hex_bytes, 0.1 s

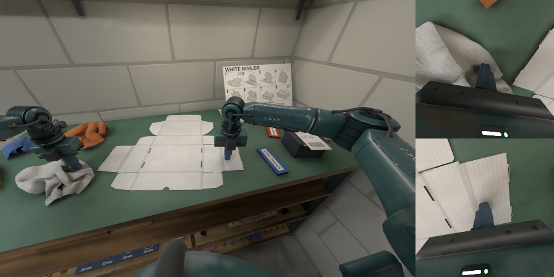R 78 391 395, 0 100 4, 100 0 1, 0. L -485 392 346, 1 100 4, 99 -1 15, 0. Base. Camera 1246, 0 61 80, 100 0 0

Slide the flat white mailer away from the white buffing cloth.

8018067AE800800800FFF80580776D800800800FFF800800800
